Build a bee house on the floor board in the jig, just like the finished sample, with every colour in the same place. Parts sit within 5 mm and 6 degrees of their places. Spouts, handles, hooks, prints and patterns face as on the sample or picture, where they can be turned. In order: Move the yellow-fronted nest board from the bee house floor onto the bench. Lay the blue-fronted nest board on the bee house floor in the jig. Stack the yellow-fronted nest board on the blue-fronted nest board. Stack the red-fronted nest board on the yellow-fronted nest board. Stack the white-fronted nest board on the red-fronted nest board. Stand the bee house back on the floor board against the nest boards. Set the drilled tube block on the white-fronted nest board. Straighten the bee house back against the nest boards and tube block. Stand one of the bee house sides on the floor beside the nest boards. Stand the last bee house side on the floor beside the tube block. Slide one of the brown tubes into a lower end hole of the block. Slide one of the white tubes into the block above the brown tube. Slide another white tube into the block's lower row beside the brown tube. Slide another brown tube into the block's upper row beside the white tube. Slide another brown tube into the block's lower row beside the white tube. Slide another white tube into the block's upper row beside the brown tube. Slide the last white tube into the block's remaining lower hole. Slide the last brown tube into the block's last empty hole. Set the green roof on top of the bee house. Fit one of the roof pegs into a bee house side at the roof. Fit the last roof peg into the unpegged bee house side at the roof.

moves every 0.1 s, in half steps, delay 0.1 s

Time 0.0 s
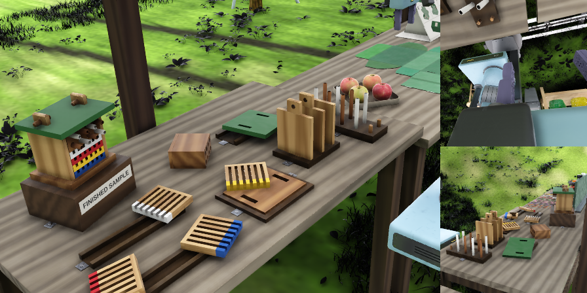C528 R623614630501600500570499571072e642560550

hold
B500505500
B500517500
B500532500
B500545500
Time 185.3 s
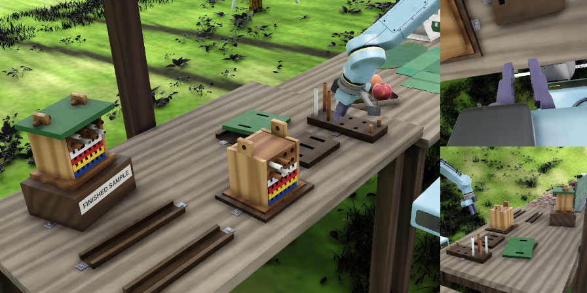C528 R565652569476594523570500571019e647560561

R524504599474500473500
R520504599476500474500
R515506600476500476500
R512506597476498476500
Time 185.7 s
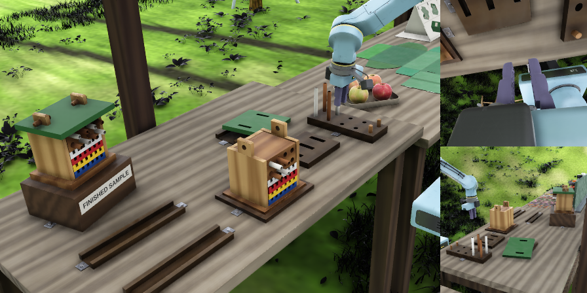C528 R571653591496600504571500571019e644563575

R507506601474498473500
R503508600476500474500
R501510600476500476500
R500508597476500476500
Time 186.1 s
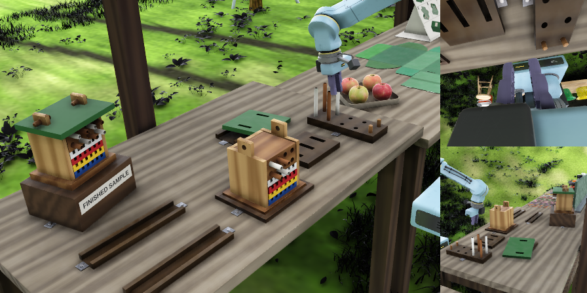C528 R573654612515598485570500571019e636573594

R498514583479500480500
R498520557486500485500
R499520530493498491500
R500516510
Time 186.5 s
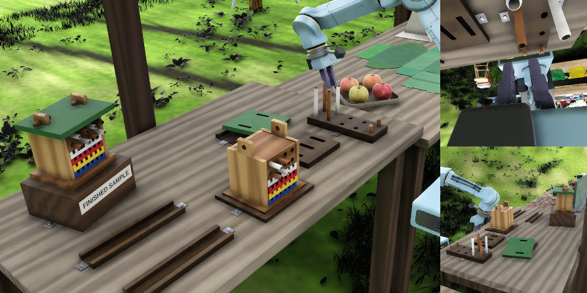C528 R573657630529591471571501571019e628586609

R500508498
hold
hold
R500500500
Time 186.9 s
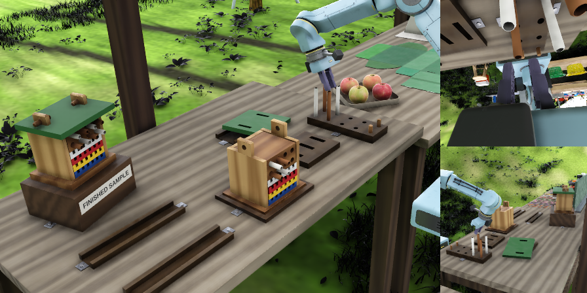C528 R573659631530590470570500571019e626588610

hold
R500504502
R500510502
R500516502502502500500
R500522502
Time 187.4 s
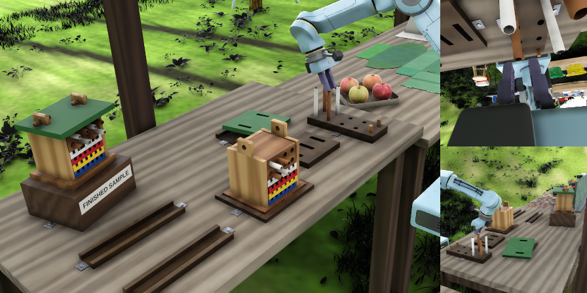C528 R573660631530590470570500571019e626588610

R500526502
R500526502
R500518500
R500512500
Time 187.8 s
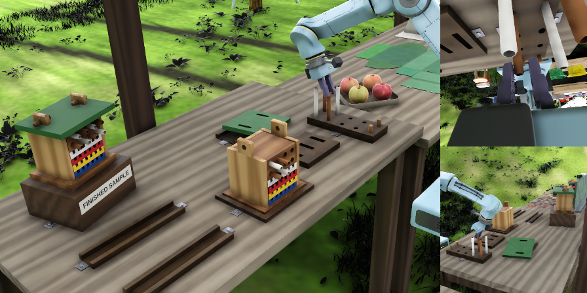C528 R573666632530591471571499571019e625590612

hold
hold
R500500500500500500490
hold
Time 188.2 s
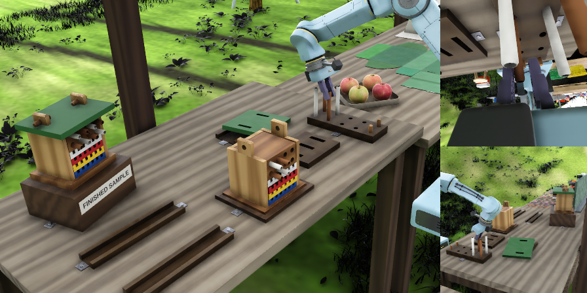C528 R573667632530591471571499571019e625590612

hold
hold
hold
R500500500500500500497
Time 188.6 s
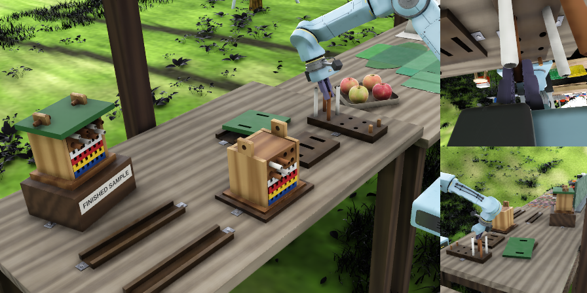C528 R573667632530591471571499571011e625590612

hold
hold
R500492500
R500482500e508496499
R500464498
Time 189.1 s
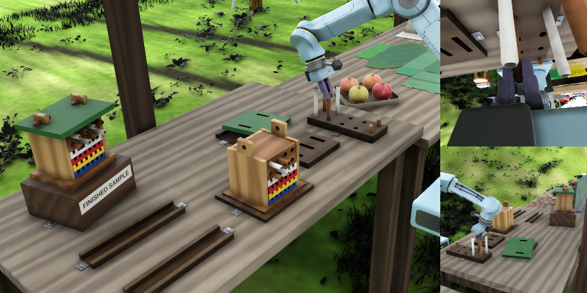C528 R573667632530591471571499571011e625590612

R501450494502500502500
R500442474507500507500
R501446449512500512500
R501458425517500517500
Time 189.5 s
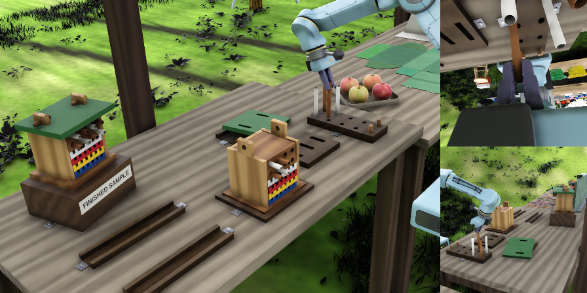C528 R573657629528592473571500571011e628585608

R498472404523500522500
R498486394524500524500
R498496394524500524500
R499504396526500525500
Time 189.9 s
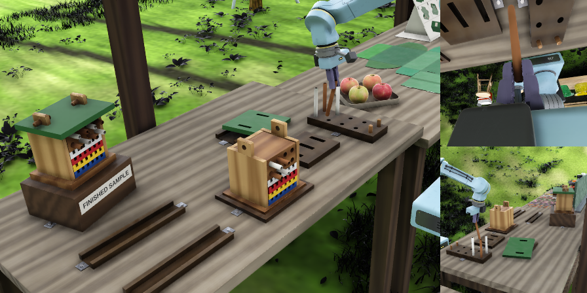C528 R572650610513598488571499571011e638571591

R498510394526500527500
R495514396526500527500
R495516400524500526500
R494518402524500524500
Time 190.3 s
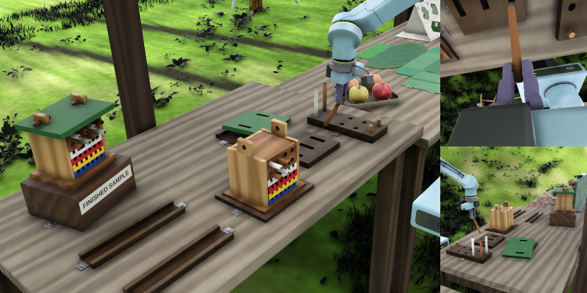C528 R571652587494600507571499571011e646562571

R496518406524500524500
R493516410522500524500
R494514416521500522500
R491516419521502520500
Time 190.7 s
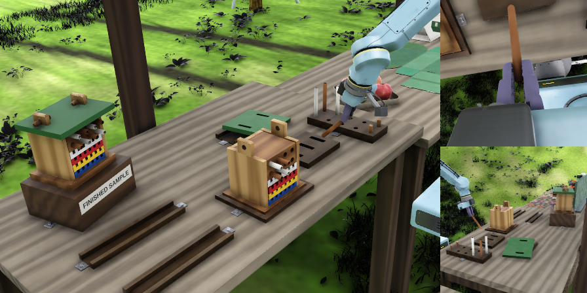C528 R570656566475594525570499571011e649560559

R490516415521502522500
R487514411523500522500
R482512406524500526500
R476512403526500527500e417528465
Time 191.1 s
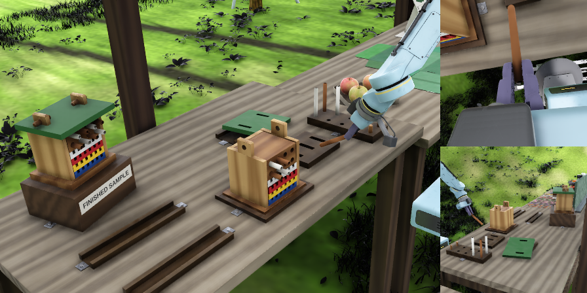C528 R568659547461583540570499571011e642561553

R470512400526500527500
R466512401526500527500
R462516402526500527500
R457518407524500526500
